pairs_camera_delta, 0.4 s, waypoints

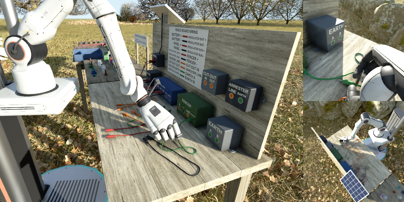R 91 156 827, 34 74 59, 55 35 -76, 9, tips 24 45 154, 25 88 157, 9 62 105, -14 57 93, -30 55 85. Base. Camera 495, 0 -91 -42

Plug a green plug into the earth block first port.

position x=+9 y=+8 z=+12 rotation rx=+0.0 ry=+0.2 rz=-0.1 grip=+1 thumb thumb_x=+0 thumb_y=+0 thumb_z=+0 index index_x=+0 index_y=-1 index_z=+0 middle middle_x=+0 middle_y=+0 middle_z=-1 ring ring_x=+0 ring_y=+0 ring_z=+0 little little_x=+1 little_y=+0 little_z=+0 | base forward=+0 left=+0 turn_left=+0.0
